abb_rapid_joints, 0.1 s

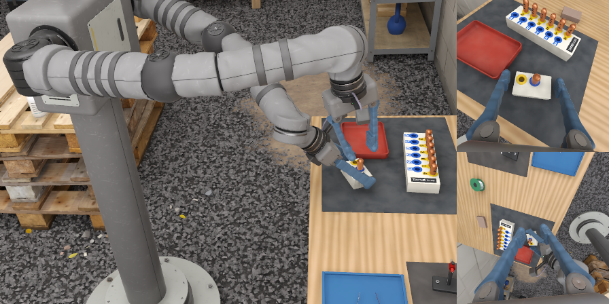R joints 96 17 -88 34 -117 102 -136, 765 -212 230, 17 14 -98, -84 -50 -22, 34. L joints 79 -19 -119 30 -144 80 -105, 751 -28 29, 61 36 -70, 51 -86 0, 102. Camera 823 -1172 925, -28 76 -59, 96 28 -9
T_ROB_R: MoveAbsJ [96.1,16.7,-88.1,34.0,-117.1,102.4,-135.7], vmax, fine, tool0;
T_ROB_R: g_MoveTo 33.6;
T_ROB_L: MoveAbsJ [79.3,-19.1,-118.9,30.0,-144.3,80.0,-104.8], vmax, fine, tool0;
T_ROB_L: g_MoveTo 102.0;

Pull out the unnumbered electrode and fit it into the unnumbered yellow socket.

T_ROB_L: MoveAbsJ [79.3,-19.0,-118.8,30.0,-144.3,79.7,-104.6], vmax, fine, tool0;
T_ROB_L: g_MoveTo 62.0;
